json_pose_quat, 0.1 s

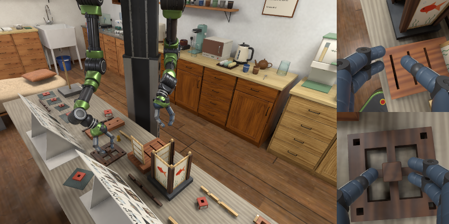R 461 -62 40, 32 44 -84, 83 -56 2, 40, tips 0 -29 146, 12 28 147, -12 28 147. L 374 251 190, 52 34 -79, 55 -84 0, 21, tips 0 19 146, 12 -18 147, -12 -19 147. Base. Camera 1198 355 795, -84 -10 -54, -14 99 4
{"right": {"position": [0.461, -0.062, 0.040], "rotation": [0.123, -0.845, -0.452, -0.256], "gripper": 0.040, "thumb": [0.000, -0.029, 0.146], "index": [0.012, 0.028, 0.147], "middle": [-0.012, 0.028, 0.147]}, "left": {"position": [0.374, 0.251, 0.190], "rotation": [0.093, -0.906, -0.271, -0.312], "gripper": 0.021, "thumb": [0.000, 0.019, 0.146], "index": [0.012, -0.018, 0.147], "middle": [-0.012, -0.019, 0.147]}, "base": [0.000, 0.000, 0.000]}

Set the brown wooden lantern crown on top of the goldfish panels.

{"right": {"position": [0.461, -0.061, 0.034], "rotation": [0.123, -0.846, -0.452, -0.256], "index": [0.012, 0.028, 0.146]}}
